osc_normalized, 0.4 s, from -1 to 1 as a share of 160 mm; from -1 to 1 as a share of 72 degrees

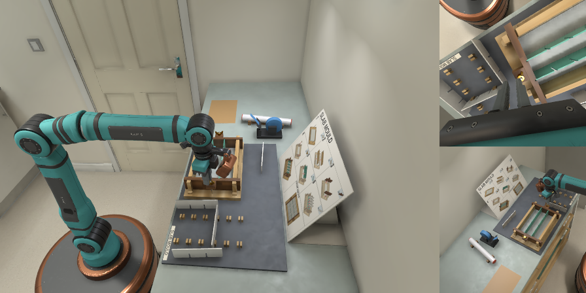R 633 -160 125, 0 1 -100, 53 85 1, 15. Camera 593 -861 845, 10 77 -63, 98 -19 -7

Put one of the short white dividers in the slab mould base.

[-0.032, -0.190, -0.134, -0.007, 0.000, 0.189, 0.73]
